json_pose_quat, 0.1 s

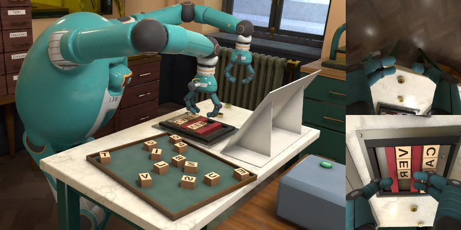R 485 -62 61, 0 0 -100, -92 39 0, 38, tips 0 -29 130, 12 27 131, -12 27 131. L 557 366 80, 0 0 -100, 99 -13 0, 28, tips 0 23 130, 12 -22 131, -12 -22 131. Base. Camera 705 -1323 523, -23 91 -34, 96 27 6
{"right": {"position": [0.485, -0.062, 0.061], "rotation": [0.001, -0.554, 0.833, -0.002], "gripper": 0.038, "thumb": [0.000, -0.029, 0.130], "index": [0.012, 0.027, 0.131], "middle": [-0.012, 0.027, 0.131]}, "left": {"position": [0.557, 0.366, 0.080], "rotation": [0.003, -0.752, -0.659, 0.001], "gripper": 0.028, "thumb": [0.000, 0.023, 0.130], "index": [0.012, -0.022, 0.131], "middle": [-0.012, -0.022, 0.131]}, "base": [0.000, 0.000, 0.000]}

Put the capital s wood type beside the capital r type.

{"right": {"position": [0.490, -0.098, 0.076], "rotation": [0.001, -0.568, 0.823, -0.002]}, "left": {"thumb": [0.000, 0.024, 0.130]}}
